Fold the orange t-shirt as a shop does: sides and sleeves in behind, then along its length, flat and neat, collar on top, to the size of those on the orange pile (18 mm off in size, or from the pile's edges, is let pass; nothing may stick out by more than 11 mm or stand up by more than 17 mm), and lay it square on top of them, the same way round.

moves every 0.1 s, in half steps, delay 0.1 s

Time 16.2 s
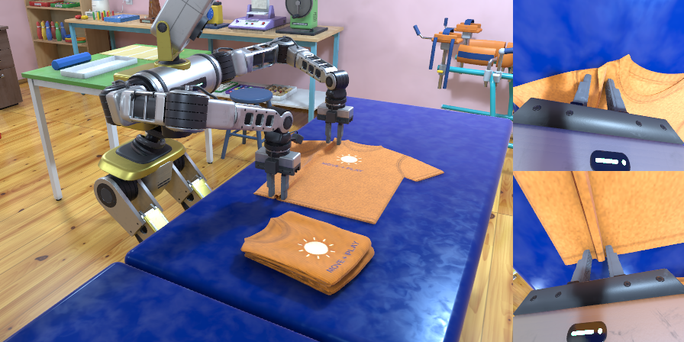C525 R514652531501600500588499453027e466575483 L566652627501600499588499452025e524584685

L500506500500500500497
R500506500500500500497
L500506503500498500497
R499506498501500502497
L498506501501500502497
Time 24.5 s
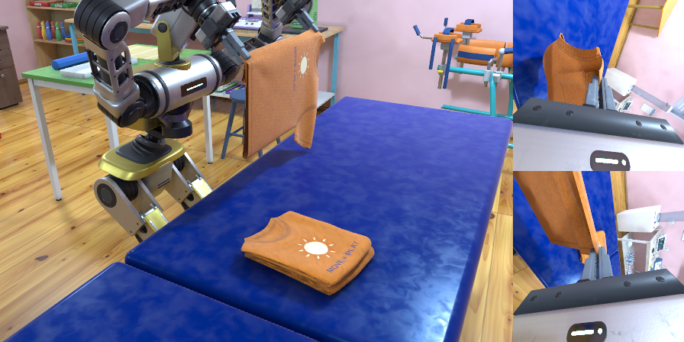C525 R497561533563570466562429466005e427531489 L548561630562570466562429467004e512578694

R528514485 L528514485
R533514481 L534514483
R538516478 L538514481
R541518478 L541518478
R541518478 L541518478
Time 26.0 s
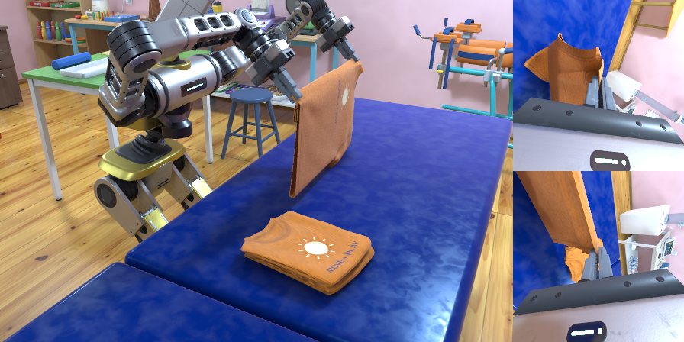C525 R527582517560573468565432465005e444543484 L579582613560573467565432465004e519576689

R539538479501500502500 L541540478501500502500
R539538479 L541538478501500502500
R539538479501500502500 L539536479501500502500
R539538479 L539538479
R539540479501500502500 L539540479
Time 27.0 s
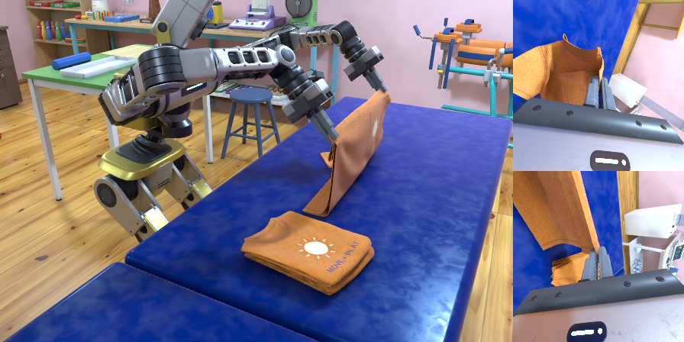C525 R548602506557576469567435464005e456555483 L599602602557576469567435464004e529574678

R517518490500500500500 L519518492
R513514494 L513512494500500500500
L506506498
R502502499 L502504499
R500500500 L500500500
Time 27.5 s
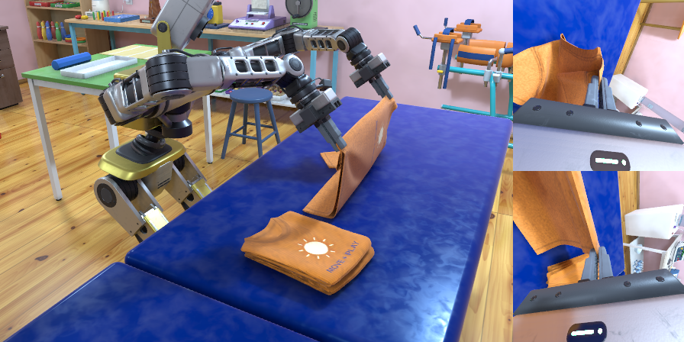C525 R551606504557576469567435464005e458557484 L602606600557576469567435464004e530575676

hold
hold
hold
L500498500
hold
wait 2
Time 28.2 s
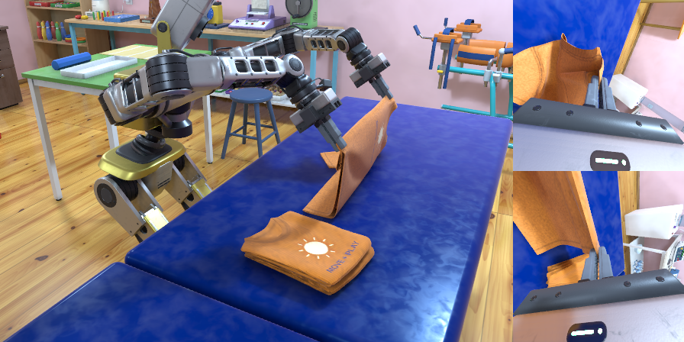C525 R551606504557576469567435464005e458557484 L602605600557576469567435464004e530575676

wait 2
R498504501 L498504501
R497510502 L497510502
R496516501 L495516503
R494520502 L495520503
R491522504 L492522506
R487524506501500502500 L487524506
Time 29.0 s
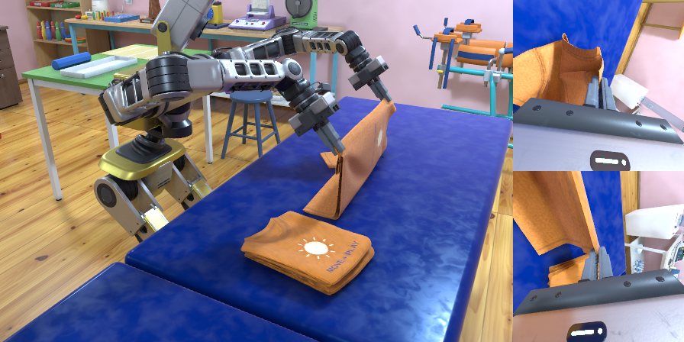C525 R549609505557576469567435464005e458558483 L601609601557576469567435464004e529576678

R481522508 L483524510501500502500
R475522513 L476522512
R470520516 L470520516
R466520517501500502500 L467520519
R464520518 L464520518500500503500
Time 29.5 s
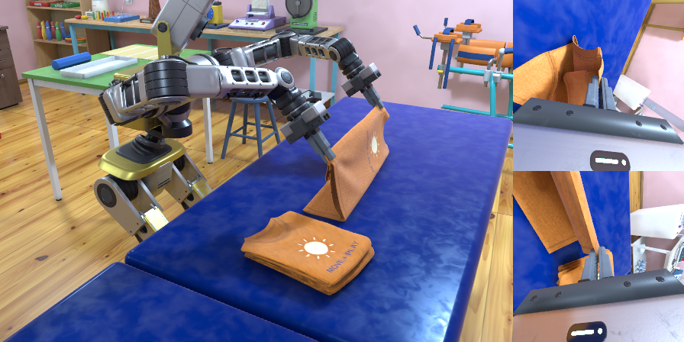C525 R543615508557577470567436463005e456559481 L595615604557576469567435464004e525580683

R462520519 L464520518
R464520518e493496497 L467522519501500502500
R466522517501500502500 L468524518
R470524516 L470526516501500502500
R472526515500500503500 L472526515
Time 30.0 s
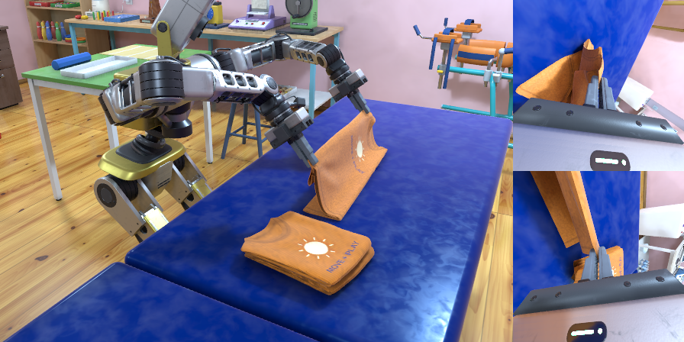C525 R534621513556577470568437463005e455560480 L586621609556577469568437463004e520583689

R472528515 L472528515
R472530515 L473528514
R473530514501500502500 L473530514501500502500
R473530514 L473530514
R473532514 L473532514
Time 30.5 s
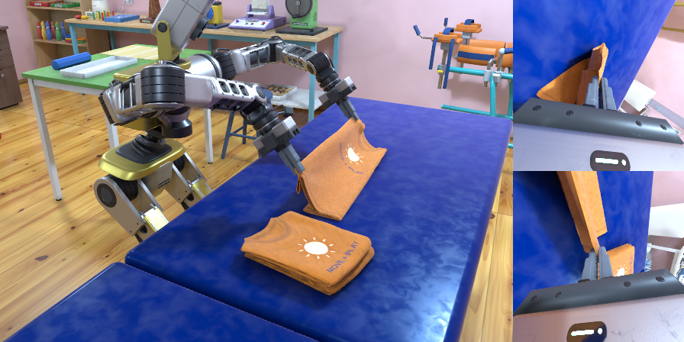C525 R527628517555578470569438463005e456562479 L579628613555578470569438463004e514587694

R473532514 L475530513
R475530513 L475530513501500502500
R475532513501500502500e508510501 L475530513
R473532514e510510503 L474532516
R473530514e511512505 L475532513
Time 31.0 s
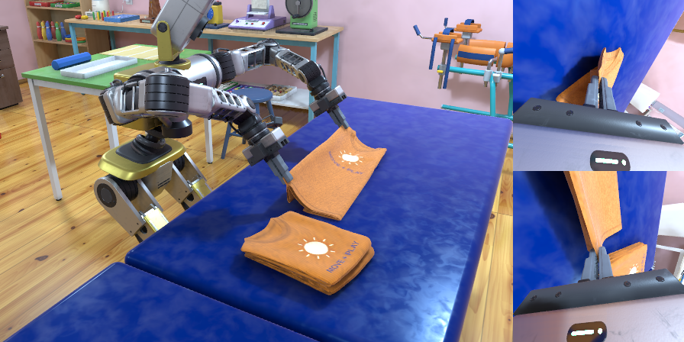C525 R520637521555579471569438463005e458566479 L572637617554579470569438463004e508589697

R475530513 L475530513
R476530512 L476530512
R478528511 L479526512e475512510
R481526511 L481524511
R484520509 L486520508
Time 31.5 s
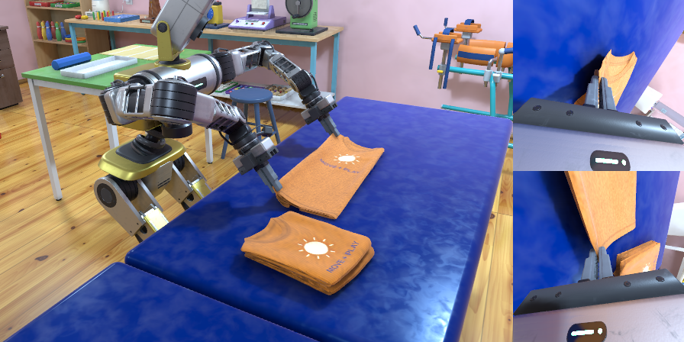C525 R513645525554579471569438462005e461570480 L566644620554579470569438463004e503591700

R487518506 L487518506
R491514504 L489514505
R492510503 L493510505
L497504502
hold
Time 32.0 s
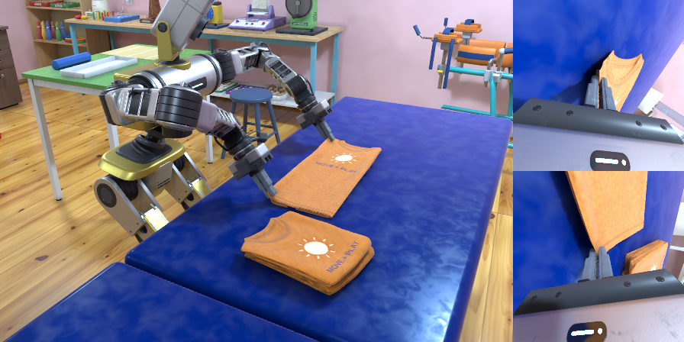C525 R510648526554579471569438462005e462573480 L563648622554579470569438463004e501592701

L500500500
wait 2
R500500500
L498496501
R498496501501500502500 L494492502501500502500
R497494502502500503500 L491490504502500503500
R495496503502500503500 L487492506502500506500
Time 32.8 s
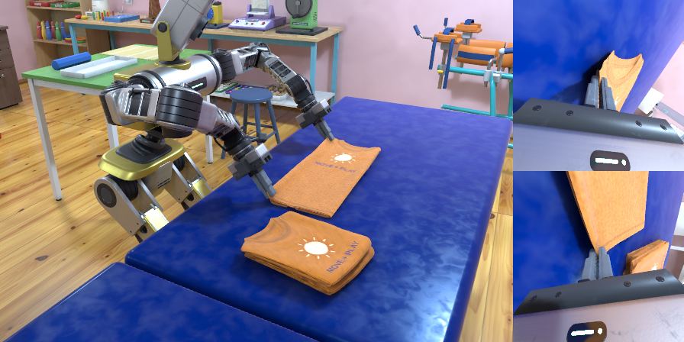C525 R510648526554579471570439462005e462572480 L562647622554579471570439462004e500592702

R494500502501500504500 L486496508
R494502502501500504500 L487500509502500503500
R497502502502500503500 L489506508
R497504502 L489510505501500502500
R497504502 L492508503
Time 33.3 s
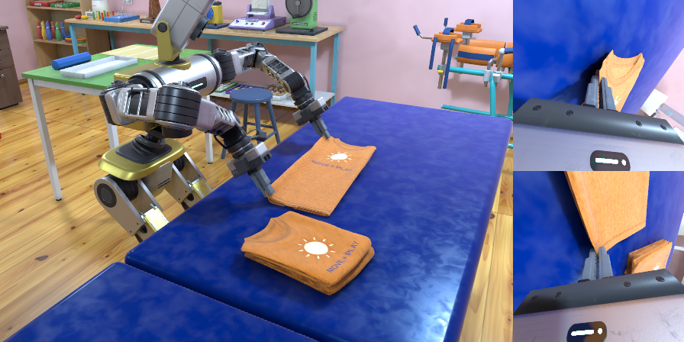C525 R509648527551581473572442461005e461572480 L559647624551581472571442461004e497592703

L497504502
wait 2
L500500500
hold
R503498498 L502498499
R507492495 L507492495
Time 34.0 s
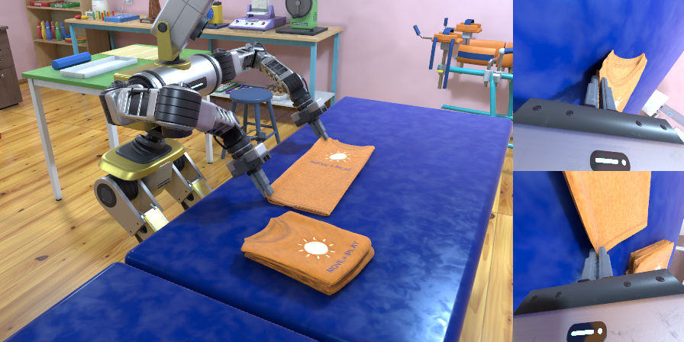C525 R509648527551581473572442461005e462572480 L558648624551581472572442461004e497592703

R510484493 L513484494
R516478491 L517478490
R521472488 L524472488
R527466486 L528468485
R530462484e486470500 L533462484
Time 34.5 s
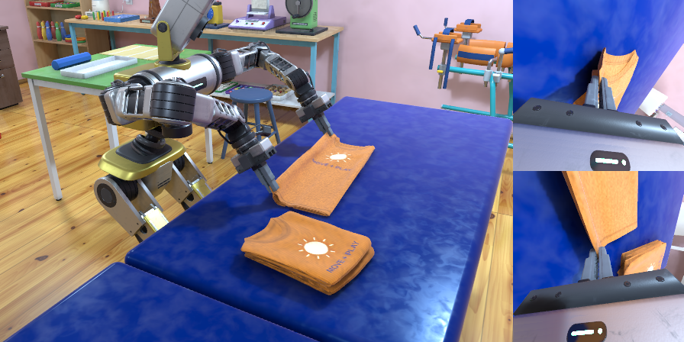C525 R513642524551581473572442461005e459568479 L563642621551581472572442461004e502591701

R532458482499500498500e486472500 L534460483499500498500
R532458482e487478499 L534458483
R533458481 L536458482
R534458483499500498500 L535460480
R534460483 L535460480499500498500
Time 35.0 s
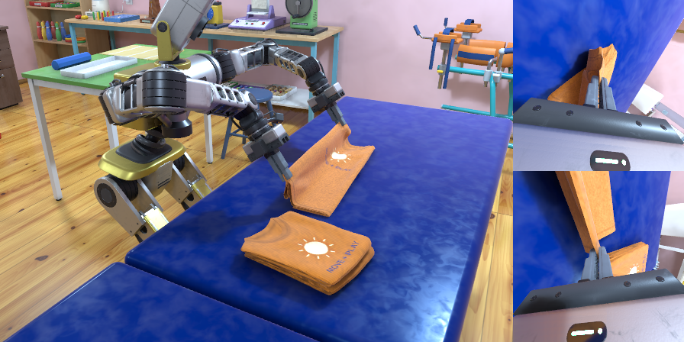C525 R522631520552581472571441462005e455562479 L573631616551581472571441462004e511588696

R533458481 L536458482
R533458481499500498500 L536456482
R533458481 L536456482500500497500
R533458481 L534458483
R533458481 L536460482
